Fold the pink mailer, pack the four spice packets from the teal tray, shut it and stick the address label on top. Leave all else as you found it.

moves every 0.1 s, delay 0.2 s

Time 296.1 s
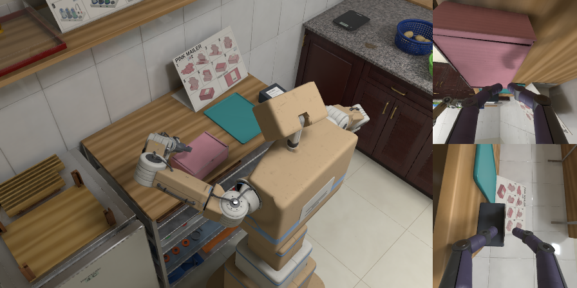C548 R601852637408500538500400500026t500478646i500521646e655814573 L468838550536573558415500553007t500513646i500488647e449762457

hold
R491498502t500505500i500495500
R483498505
R480498507t500505500i500495500e499493506
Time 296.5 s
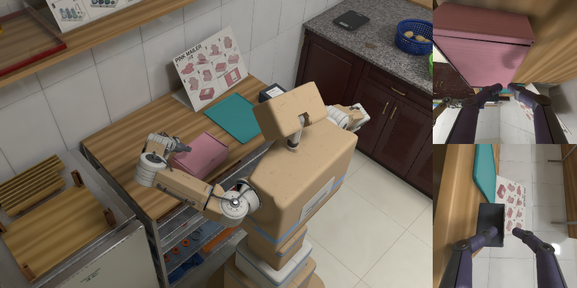C548 R600852638408500538500400500024t500480646i500520646e655813574 L468838550536573558415500553007t500513646i500488647e449762457

R482498506t500505500i500495500e500494504
R485498504t500505500i500495500
R488498503t500505500i500495500
R493498501t500505500i500495500
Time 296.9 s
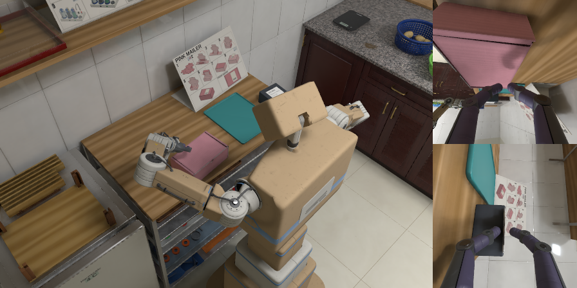C548 R592852641408500538500400500011t500487646i500514647e655811576 L468838550536573558415500553007t500513646i500488647e449762457

Rt500505500i500495500
Rt500505500i500495500
Rt500504500i500495500
Rt500504498i500494497
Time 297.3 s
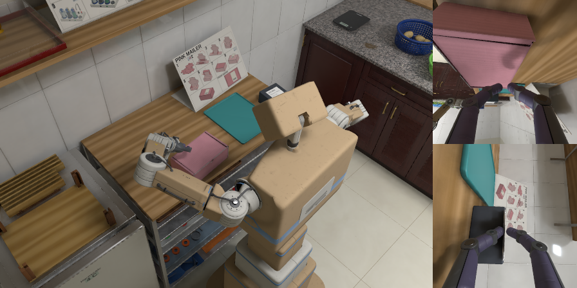C548 R590852641408500538500400500000t500493646i500508647e654811576 L468838550536573558415500553007t500513646i500488647e449762457

Rt500508495i500487493
R500496499t500513492i500481489
R502488497t500513493i500481490
R504479495
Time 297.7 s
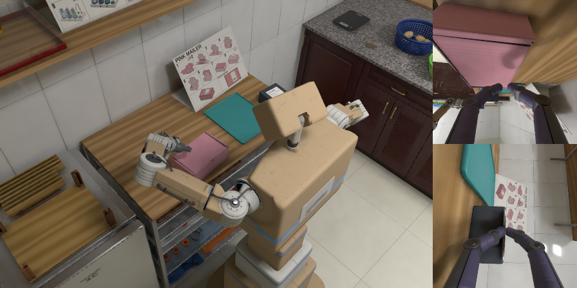C548 R590852641408500538500400500000t500494645i500506646e654811577 L468838550536573558415500553007t500513646i500488647e449762457

R504472492
R502470488
R493470478499499499500
R485473467498497498500
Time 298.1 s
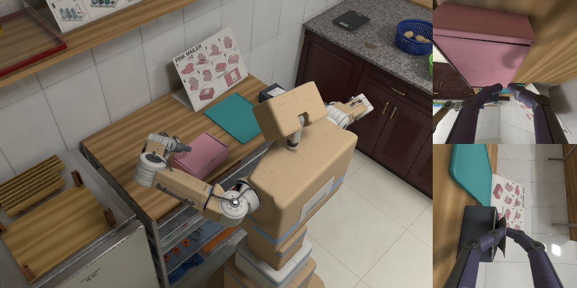C548 R592844640408500539500400500000t500495645i500506646e660798579 L468838550536573558415500553007t500513646i500488647e449762457

R478477459497497498500
R475482456497497498500
R472486457497496498500
R470489459498496498500
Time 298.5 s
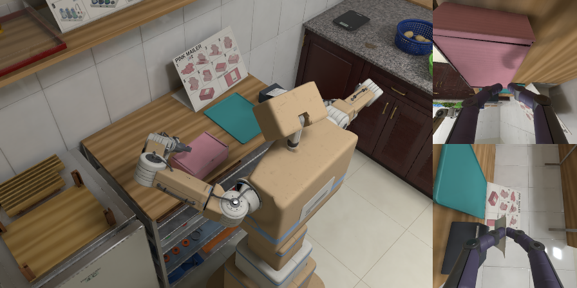C548 R584834624407505536497400504000t500495645i500506646e663781581 L468838550536573558415500553007t500513646i500488647e449762457

R468493464498497498500
R465496468498497498500
R464498471498497499500
R465499472499497499500
